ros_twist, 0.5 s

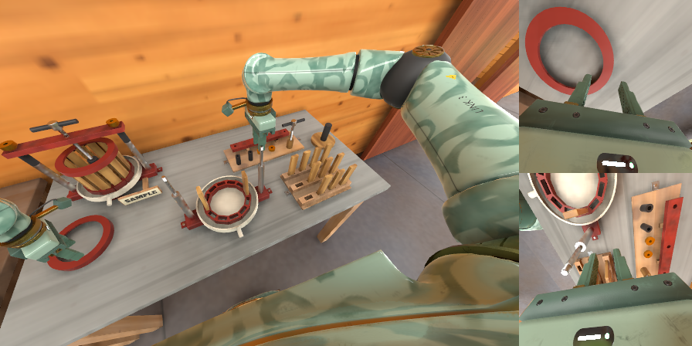R 533 -159 1010, 0 0 -100, 100 10 0, 28. L 436 441 861, -1 1 -100, -81 -58 0, 50. Base. Camera 131 -24 1389, 59 -20 -78, -32 -95 0

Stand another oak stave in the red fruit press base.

right_twist: {linear: {x: -0.025, y: -0.210, z: -0.061}, angular: {x: 0.00, y: 0.00, z: 0.00}}
right_gripper: {position: 0.028}
left_twist: {linear: {x: 0.000, y: 0.000, z: 0.000}, angular: {x: 0.00, y: 0.00, z: 0.00}}
left_gripper: {position: 0.050}
cmd_vel: {linear: {x: 0.000, y: 0.000}, angular: {z: 0.000}}
